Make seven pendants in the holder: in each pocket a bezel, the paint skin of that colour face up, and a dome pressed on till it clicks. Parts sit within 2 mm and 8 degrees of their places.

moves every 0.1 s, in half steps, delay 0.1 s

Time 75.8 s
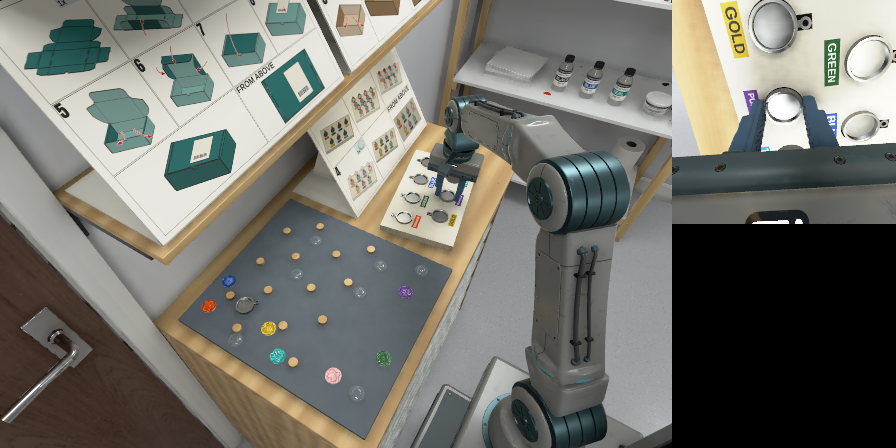C549 R559681427501600500410500543036e571596345

hold
hold
R500492500
R500484500
R500474500
R500472500
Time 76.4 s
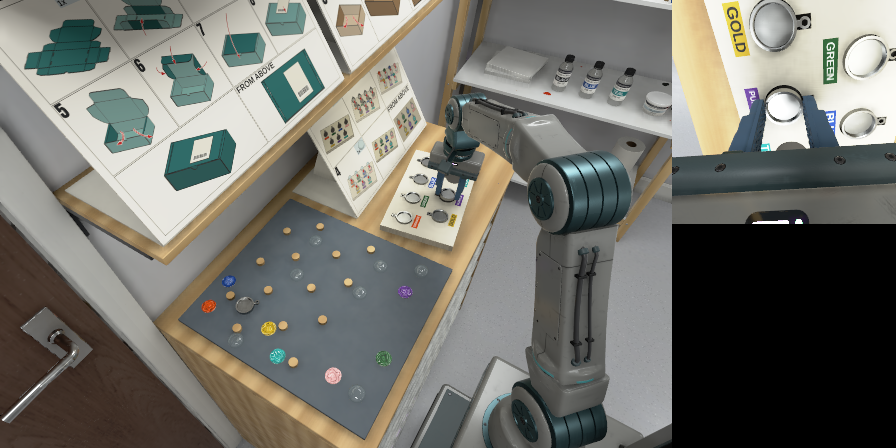C549 R559679427500600501410500543036e571596344

R500480500
hold
hold
hold
R499514498
R499526498499500503500
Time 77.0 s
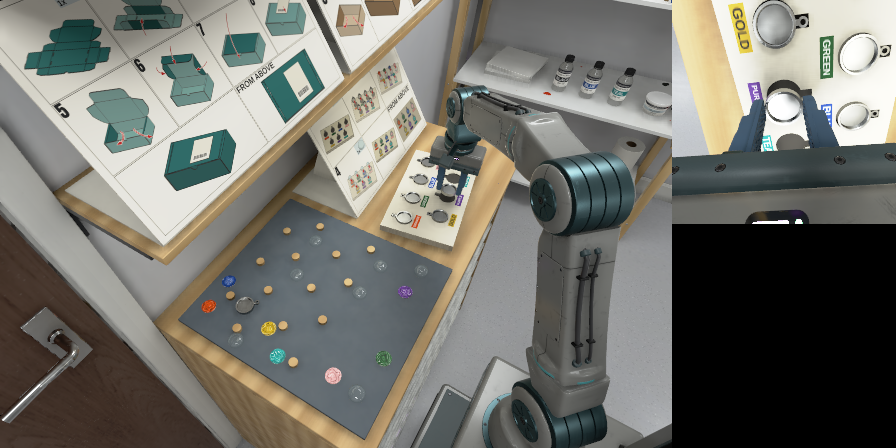C549 R559676427501600501410500543036e571595343

R500526500
R500518500
R500510500
R500506500
R500502500
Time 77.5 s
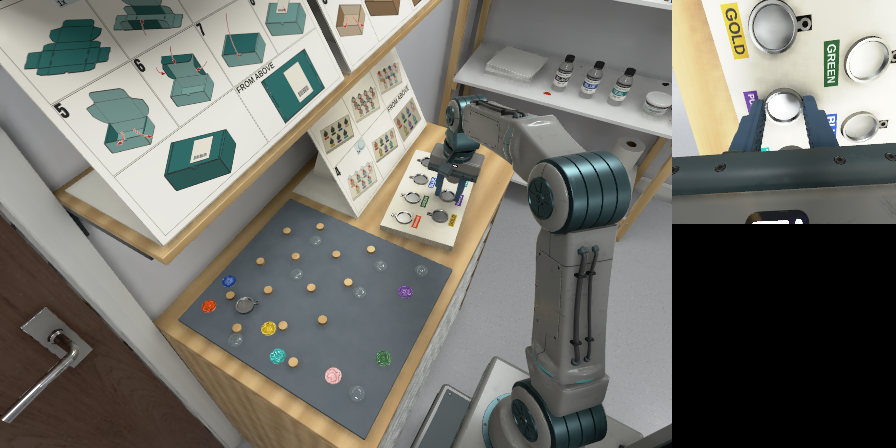C549 R559681427499600500410499543036e571596345

hold
hold
hold
R500500500500500500510
R500500500500500500508
hold
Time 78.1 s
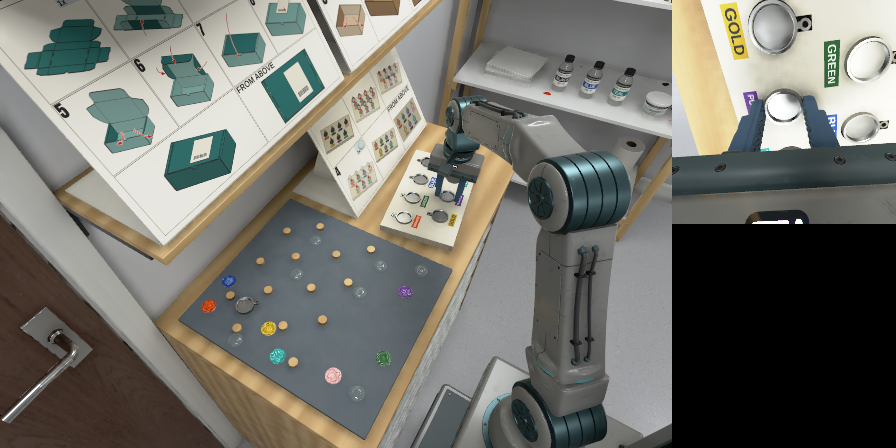C549 R558682427499600500410499543046e571596345

hold
R500496500
R500484500
R497474497
R479478487500504500500
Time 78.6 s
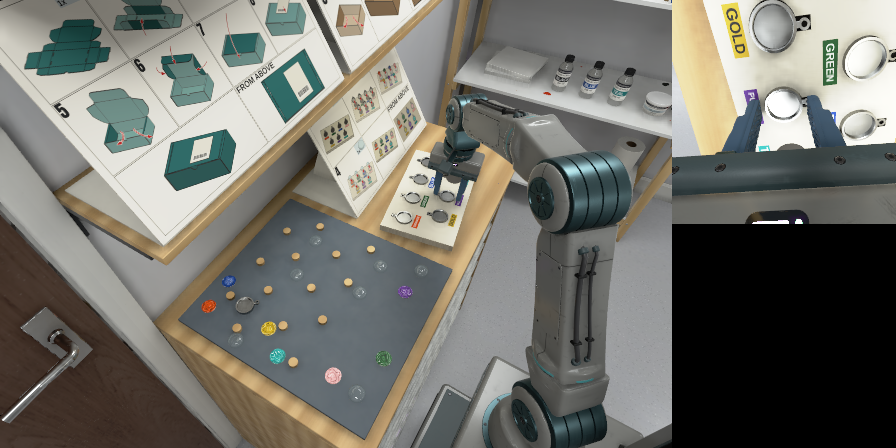C549 R558680427499600500410499543044e571596345

R456488473500510500500
R431494455499514498500
R416494444499516498500
R405496440500518500500
R403496439500520500500
